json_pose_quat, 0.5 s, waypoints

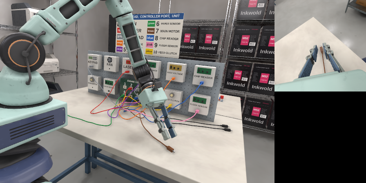R 334 -369 66, -30 -64 -71, -91 42 0, 25. Base. Camera -257 -544 369, 85 46 -24, 49 -87 7
{"arm": {"position": [0.334, -0.369, 0.066], "rotation": [0.321, 0.499, -0.779, 0.203], "gripper": 0.025}, "base": [0.000, 0.000, 0.000]}

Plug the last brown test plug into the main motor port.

{"arm": {"position": [0.336, -0.369, 0.025]}}
